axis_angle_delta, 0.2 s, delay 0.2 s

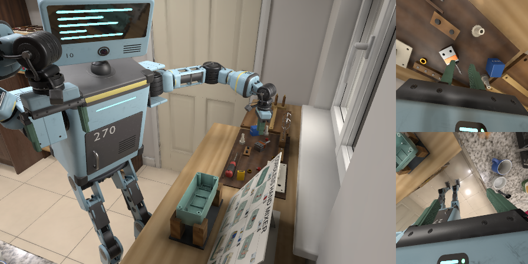R 328 -281 417, 0 0 -100, 0 -100 0, 110. L 426 606 100, -1 0 -100, -69 72 1, 32. Base. Camera 945 -491 760, -56 66 -50, 76 65 2

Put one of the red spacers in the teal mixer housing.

right position: 0.0 0.0 0.0
left position: 1.0 7.6 -4.6; rotation: 0.02 -0.10 0.99 6.3
base: 0.0 0.0 0.0
